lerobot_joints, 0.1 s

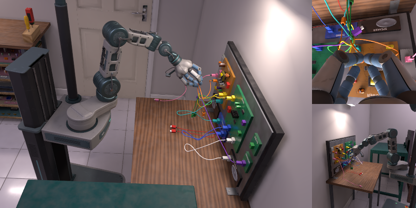R joints -59 17 3 116 32 17 -26, 604 313 283, 77 0 -64, 46 71 54, 20, tips 0 -13 159, 12 0 158, 0 26 158, -25 0 157. Torso joints 581. Base. Camera 528 -918 1068, -9 78 -62, 98 18 9
{"j1.pos": -58.5, "j2.pos": 17.4, "j3.pos": 2.7, "j4.pos": 116.1, "j5.pos": 31.8, "j6.pos": 16.6, "j7.pos": -25.6, "grip.pos": 13, "thumb_x.pos": 0.0, "thumb_y.pos": -13.4, "thumb_z.pos": 158.7, "index_x.pos": 12.0, "index_y.pos": 0.0, "index_z.pos": 158.2, "middle_x.pos": 0.0, "middle_y.pos": 25.6, "middle_z.pos": 157.6, "ring_x.pos": -25.4, "ring_y.pos": 0.0, "ring_z.pos": 156.9, "t1.pos": 580.7, "forward.pos": 0.0, "left.pos": 0.0, "turn_left.pos": 0.0}

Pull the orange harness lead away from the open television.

{"j1.pos": -58.5, "j2.pos": 17.5, "j3.pos": 2.6, "j4.pos": 116.2, "j5.pos": 31.8, "j6.pos": 16.5, "j7.pos": -25.6, "grip.pos": 10, "thumb_x.pos": 0.0, "thumb_y.pos": -10.4, "thumb_z.pos": 157.6, "index_x.pos": 7.0, "index_y.pos": 0.0, "index_z.pos": 155.9, "middle_x.pos": 0.0, "middle_y.pos": 26.3, "middle_z.pos": 157.4, "ring_x.pos": -26.3, "ring_y.pos": 0.0, "ring_z.pos": 157.4, "t1.pos": 580.7, "forward.pos": 0.0, "left.pos": 0.0, "turn_left.pos": 0.0}
